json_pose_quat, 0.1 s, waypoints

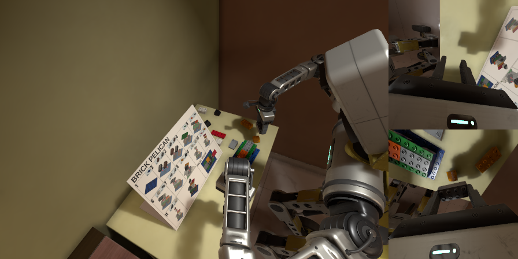R 357 -230 104, 0 0 -100, 56 -83 0, 62. L 330 200 155, 0 0 -100, 99 -10 0, 33. Base. Camera 253 495 851, 38 -56 -73, -87 -49 -8
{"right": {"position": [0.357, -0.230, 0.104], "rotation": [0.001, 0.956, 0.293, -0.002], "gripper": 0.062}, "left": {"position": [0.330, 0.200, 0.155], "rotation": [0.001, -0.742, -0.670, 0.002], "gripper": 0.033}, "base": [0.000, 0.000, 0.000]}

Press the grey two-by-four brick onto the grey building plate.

{"right": {"position": [0.371, -0.174, 0.103], "rotation": [0.001, 0.995, 0.098, -0.004], "gripper": 0.052}, "left": {"rotation": [0.002, -0.743, -0.670, -0.002]}}
